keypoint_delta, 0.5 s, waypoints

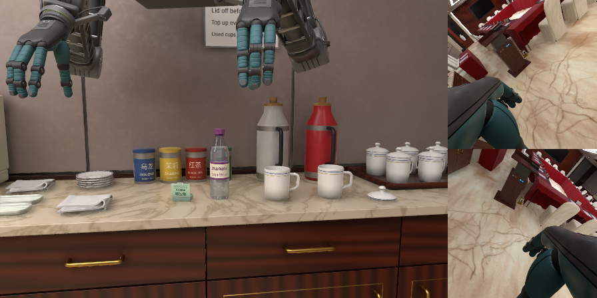R -324 -18 670, 0 100 0, -14 0 -99, 96, tips 15 -12 123, 21 106 124, 4 106 125, -13 107 122. L 42 -30 567, 0 100 0, 14 0 99, 96, tips 15 12 123, 21 -106 124, 4 -106 125, -13 -107 122. Base. Camera 317, 0 14 99, 100 0 0

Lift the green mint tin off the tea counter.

R500500500501500499501499499 L500500499501499500501499500 B532387629
